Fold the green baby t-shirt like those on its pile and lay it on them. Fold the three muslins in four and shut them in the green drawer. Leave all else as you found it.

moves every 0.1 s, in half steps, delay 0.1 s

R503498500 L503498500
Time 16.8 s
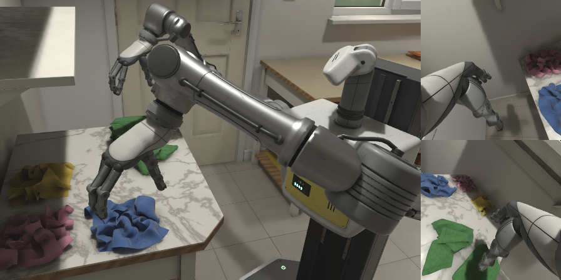C529 R449609528500600500420500440104t509490633i525612635m507613635r489613631e507622588 L472605385501600500580500560104t509510633i525388635m506387635r489387631e564571351

B498496496
B493487487
B486475475
B479464463
B473454454
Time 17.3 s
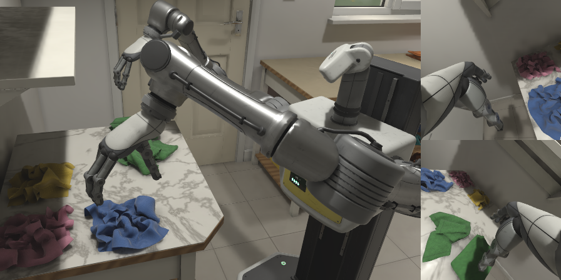C529 R451608542500600501417501444104t509490633i525612635m507613635r489613631e511622598 L467605398501600500583499556104t509510633i525388635m506387635r489387631e558571359

B469448447
B467446445
B467447445
B470450449
B475457456
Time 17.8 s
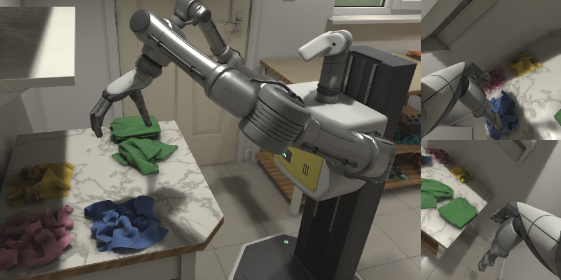C529 R466609603500600500408500461104t509490633i525612635m507613635r489613631e534622643 L455604458501600499592500539104t509510633i525388635m506387635r489387631e538571400

B481467466
B488479478
hold
hold
hold
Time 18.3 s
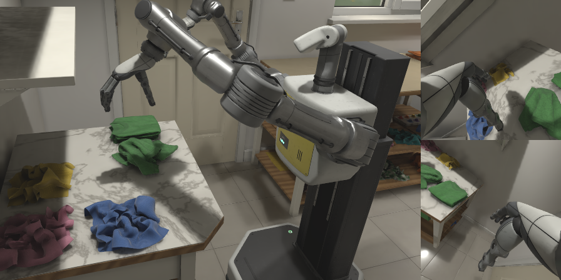C529 R476609628500600500405500469104t509490633i525612635m507613635r489613631e551622667 L453604485501600499595500531104t509510633i525388635m506387635r489387631e529572424

hold
hold
hold
hold
hold
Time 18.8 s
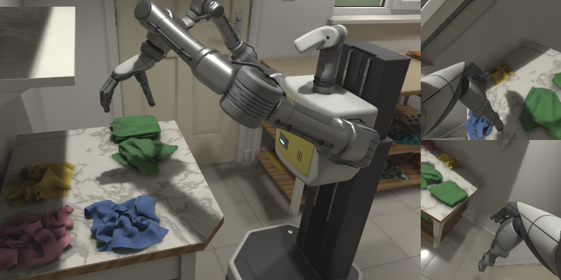C529 R476609629500600500405500469104t509490633i525612635m507613635r489613631e551622667 L453604485501600499595500531104t509510633i525388635m506387635r489387631e529571425

hold
hold
hold
L506502499t500499500i500501500m500501500r500501500
L508510499i500502500m500502500r500502500
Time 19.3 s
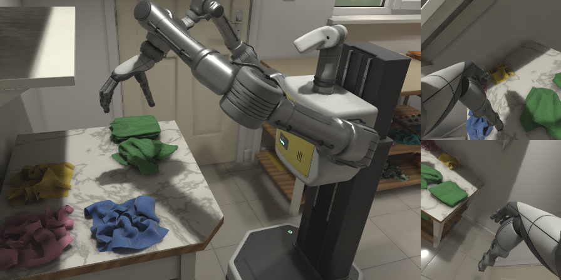C529 R476609628500600500405500469104t509490633i525612635m507613635r489613631e551622667 L453605485501600500595500531104t509510633i525388635m506387635r489387631e529571424

L512520501t500497501i500502501r500503500
L515528504t500491502i500505501m500504500r500505500
L519536505t501496500i500504500m500503500r500502500
L522542504t501497500i500505500m500505500r500504500
L522544504t500499499i500503499m500505500r500505500
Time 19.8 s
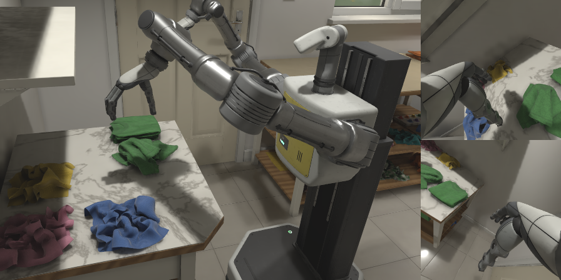C529 R476609628500600500405500469104t509490633i525612635m507613635r489613631e551622667 L456613486500600499595500531094t510503634i525394636m506392635r489392631e529574421

L522544504t500498500i500501500m500501500r500506500
L522544504t500486501i500507501m500504500r500505500
L522544504t500499500i500503500m500503500r500502500
L522544507t500498500i500504500m500505500r500504500
L522544507t500500499i500502499m500505500r500505500
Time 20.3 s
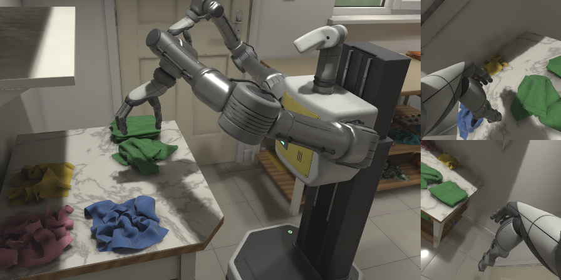C529 R476609628500600500405500469104t509490633i525612635m507613635r489613631e551622667 L462625488500600499595500531082t511498634i525400636m506398635r489399631e528579419

L522544504t500499499i500504500m500505500r500505500
L522544504t500497500i500504500m500505500r500505500
L522544504t501496500i500505500m500505500r500505500
L522544507t501494500i500505500m500505500r500505500
L521544506502502501500t501496500i500505500m500505500r500505500
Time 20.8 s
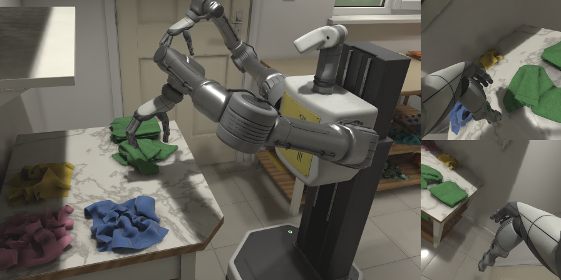C529 R476609628500600500405500469104t509490633i525612635m507613635r489613631e551622667 L466636489500600499595500531072t511493634i525406635m506405635r489406631e527582417

L521544506t501496500i500505500m500505500r500505500
L520540503t501496500i500505500m500505500r500505500
L519534505t501496500i500505500m500505500r500504500
L513524503t501496500m500504500r500503500
L509514502t501496500m500503500
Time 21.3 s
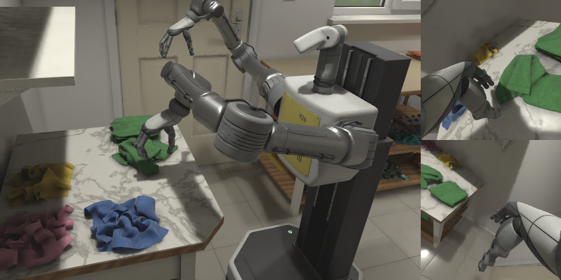C529 R476609628500600500405500469104t509490633i525612635m507613635r489613631e551622667 L471646491500600500595500530058t512487634i525414635m506413635r489414631e526587416

L506506499t500494500i500504500
Lt501488499i500507499m500504499
Lt500499500i501500500m501500500
Li500497500m500499500
hold
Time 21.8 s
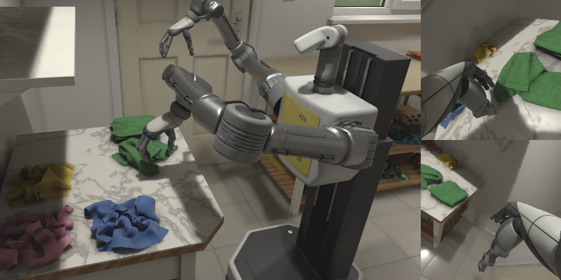C529 R476609628500600500405500469104t509490633i525612635m507613635r489613631e551622667 L471648491500600500595500530048t513481634i525417635m507416635r489415631e525588416

hold
hold
hold
L504496498
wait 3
L501508498
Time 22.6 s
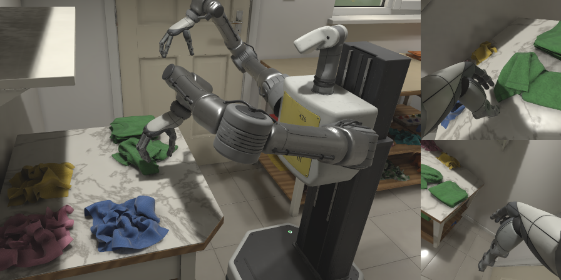C529 R476609628500600500405500469104t509490633i525612635m507613635r489613631e551622667 L471648491500600500595500530051t513482634i525415635m506415635r489415631e526588416

L501520498
L498538499
L496548499500498500500
L496542499
L498530499
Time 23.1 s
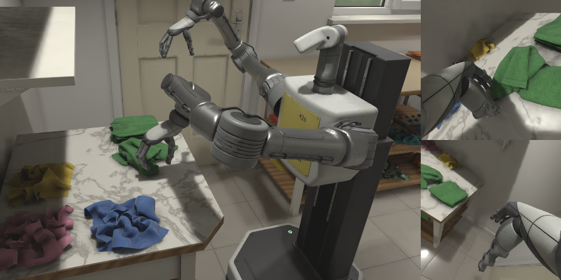C529 R476609628500600500405500469104t509490633i525612635m507613635r489613631e551622667 L470657491500600500595500531051t513483634i525415635m506415635r489415631e524593417

hold
hold
L501498498
hold
hold
hold
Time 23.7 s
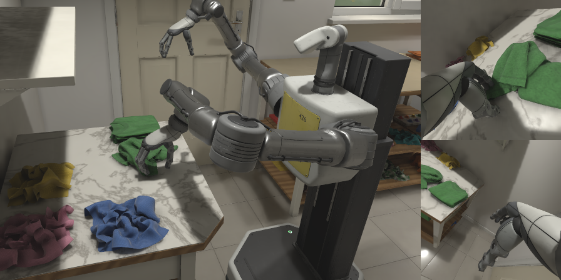C529 R476609628500600500405500469104t509490633i525612635m507613635r489613631e551622667 L470659491500600500595500531051t513483634i525415635m506415635r489415631e523594417

hold
L504500498
L504502498
L501504498
L501504498
L503504500
L503504500
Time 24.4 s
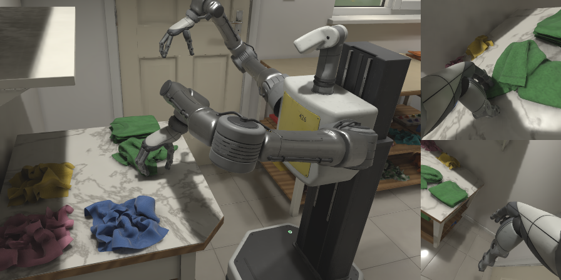C529 R476609628500600500405500469104t509490633i525612635m507613635r489613631e551622667 L470660490500600500595500531051t513483634i525415635m506415635r489415631e523594417

L503504500
L501504498
L501504498
hold
L504504498
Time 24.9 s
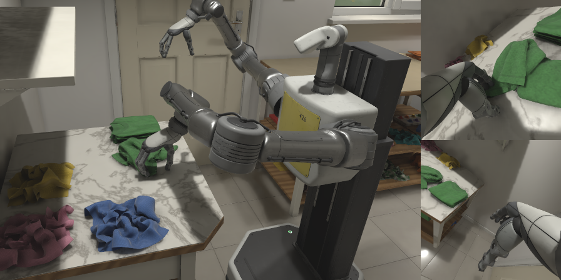C529 R476609628500600500405500469104t509490633i525612635m507613635r489613631e551622667 L470660491500600500595500531051t513483634i525415635m506415635r489415631e523595417

Lt500499500i500501500m500501500r500501500
Lt501495500i500505500m500505500r500505500
L501504498i500505500
Lt501496500m500505500r500505500
Li500504500m500503500
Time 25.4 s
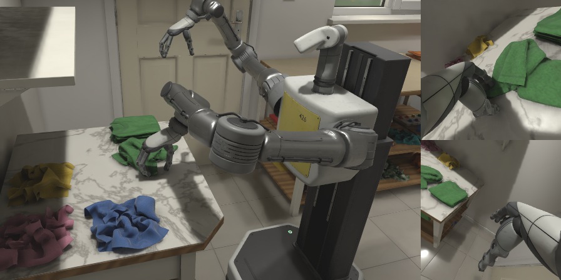C529 R476609628500600500405500469104t509490633i525612635m507613635r489613631e551622667 L470661490499600500595501531044t514478634i525417635m506419635r489419631e523595417

Lt500496500i500503500m500501500r500504500
Lt500501500i500501500r500501500
Lt500500501i500503500m500501500
Lt500495499i500504500m500502500r500502500
Lt500499500i500500501m500501500r500501500
Lt501497500i500503500m500503500r500504500
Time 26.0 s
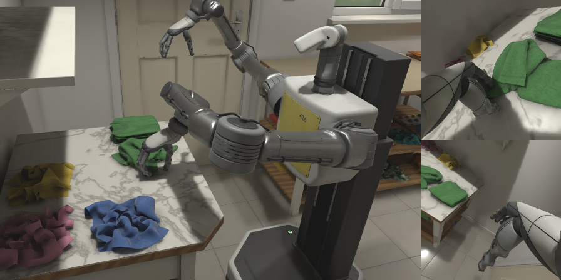C529 R476609628500600500405500469104t509490633i525612635m507613635r489613631e551622667 L470661490499600500595501531038t514475634i525420635m506422635r489423631e523595417

Lt500497500i500505500m500504500r500504500
Lm500504500
Li500505500m500504500
Li500505500m500503500
Lt500499500i500505500
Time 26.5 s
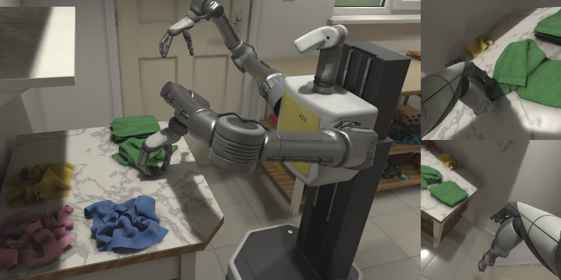C529 R476609628500600500405500469104t509490633i525612635m507613635r489613631e551622667 L470660490499600500595501531031t515471634i525422635m506426635r489427631e523595417

Lt500501500i500503500m501500500r500501500
Lt501490498i499506499m500503500r500504500
Lt500501500i500502500m500501500r499500500
Lt499500500r499500500
Lt500497500i500504500m500501500r500502500
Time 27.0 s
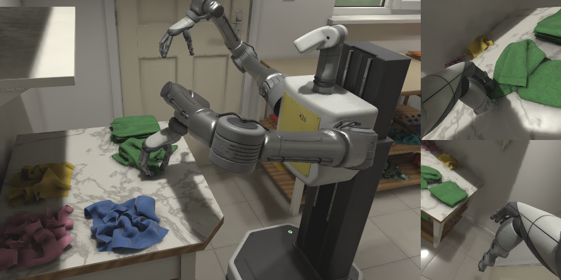C529 R476609628500600500405500469104t509490633i525612635m507613635r489613631e551622667 L470660490499600500595501531026t515469634i525426635m506429635r488429631e523595417

Lt500493499i500505499r500504500
L503506500t500491498i499506498m500502499
Lt501484495i499511497m500506498r500503500
Lt502476490i498515495m500508497
Lt502479491i499514496m500507498r500502500
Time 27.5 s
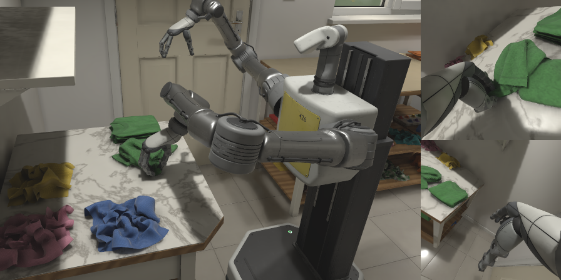C529 R476609628500600500405500469104t509490633i525612635m507613635r489613631e551622667 L470661491499600500595500531001t518453630i524436633m506435633r488434631e523595417

Lt500485494i499511497m500505499r500502500
L504502498t500486494i499510497r500502500
Lt501485493i498512496m500506498r500503500
L503504500t501483492i498514496m499507498r500503500
Lt501482492
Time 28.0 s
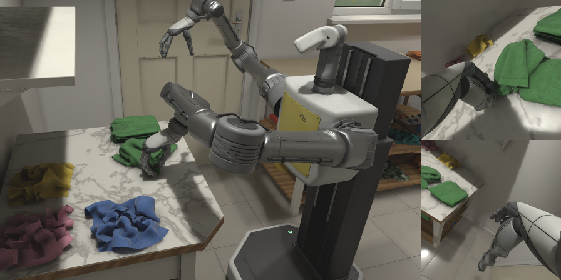C529 R476609628500600500405500469104t509490633i525612635m507613635r489613631e551622667 L470661491499600500595500531000t518452630i524436634m507437633r488437631e523595417

Lt501482492m500507498r500502500
Lt501481491i499515495m500507498r500502500
Lt501480490i499516494r500502500
Lt502479490m500508497r500502500
Lt502479491m500508497
Lt502479490r500501500
L503502500t502479490i497516494r500501500
L504498498t502479490m499509496r500501500
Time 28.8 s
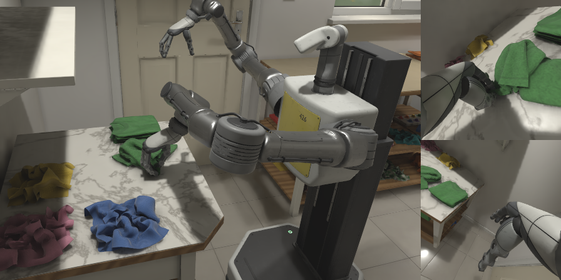C529 R476609628500600500405500469104t509490633i525612635m507613635r489613631e551622667 L470661490499600500595501531000t518452631i525437634m507438635r489441631e523595417

L505486496t502479490
L506470492498502499500t502479490i498517493r500501500
L509458489t502479490i498518493
L511454486t502480490
L512454481t502480490r500501500
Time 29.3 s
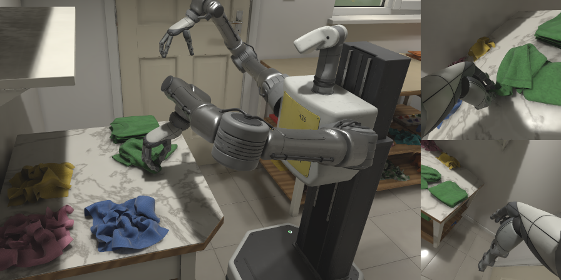C529 R476609628500600500405500469104t509490633i525612635m507613635r489613631e551622667 L471655489500600499595500530000t519451630i526436635m506442633r489442631e524592416

L513456477t502480490m500506497
L514460475t502480490
L516462472t502480490
L516462469t502480490
L517464465t502480490
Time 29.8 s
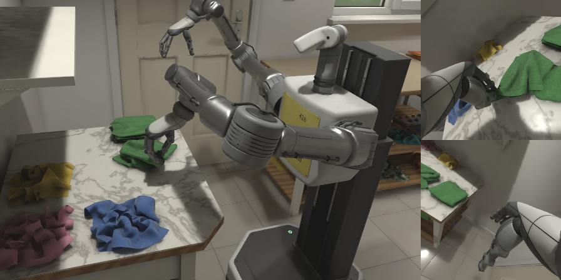C529 R476609628500600500405500469104t509490633i525612635m507613635r489613631e551622667 L474644483500600499595500530000t519450630i526436635m506442633r489443631e530586410

L518466461t502480490
L520468457t502480490
L521468453t502480490
L520470450t502480490
L522476451t502480490
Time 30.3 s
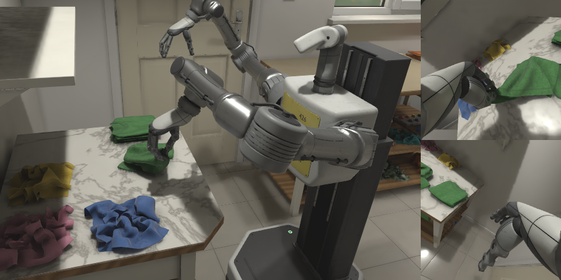C529 R476609628500600500405500469104t509490633i525612635m507613635r489613631e551622667 L479635471500600500595500530000t519450630i526436635m506442633r489443631e540582399

L520482455t502480490
L515486464t502480490
L511490476t502480490
L508494486t502480490
Lt502480490
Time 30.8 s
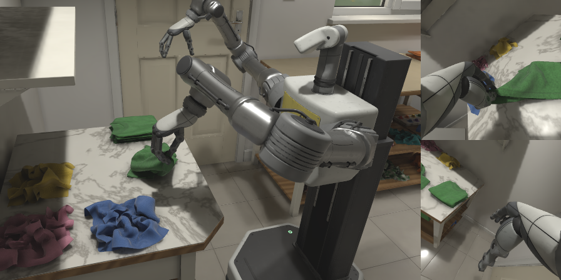C529 R476609628500600500405500469104t509490633i525612635m507613635r489613631e551622667 L482632463500600500595500530000t519450630i526436635m506442633r489443631e546582394

Lt502480490
Lt502480490
Lt502480490
Lt502480490
Lt502480490
Lt502480490
Lt502480490
Lt502480490
Lt502480490
Lt502480490
Lt502480490
Lt502480490
Lt502480490
Lt502480490
Lt502480490
Lt502480490
Lt502480490
Lt502480490
Lt502480490
Lt502480490
Lt502480490
Lt502480490
Lt502480490
Lt502480490
Lt502480490
Lt502480490
Lt502480490
Lt502480490
Lt502480490
Lt502480490
Lt502480490
Lt502480490
Lt502480490
Lt502480490
Lt502480490
Lt502480490
Lt502480490
Lt502480490
Lt502480490
Lt502480490
Lt502480490
R499494494499500502500 Lt502480490
R491490488499498504500 Lt502480490
R483486482498496509500 Lt502480490
R477482475496496512500e484494495 Lt502480490
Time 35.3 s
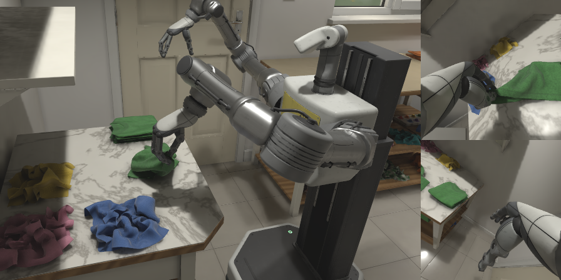C529 R475608627499600499405499468104t509490633i525612635m507613635r489613631e551622667 L482632463500600499595500530000t519450630i526436635m506442633r489443631e547582393

R470476467495496516500e479498494 Lt502480490
R463470459494494518500e478490493 Lt502480490
R461464452493492522500e478490493 Lt502480490
R457456447493490525500e472490491 Lt502480490
R454446442493488530500e470486490 Lt502480490
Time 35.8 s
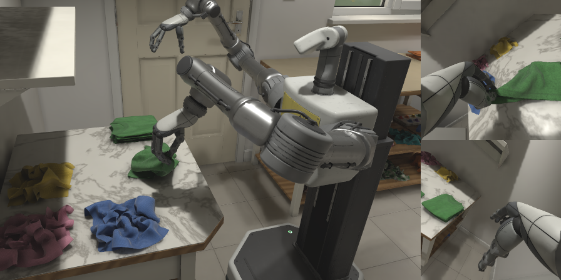C529 R465601617483598494409482463104t509490633i525612635m507613635r489613631e544619665 L482632463500600499595500530000t519450630i526436635m506442633r489443631e547581393

R451440435492488534500e471480488 Lt502480490
R449434428494486538500e470478487 Lt502480490
R443440429506482548500e476480489 Lt502480490
R439468441529480557500e479496491 Lt502480490
R445506460554478561500e491514498 Lt502480490
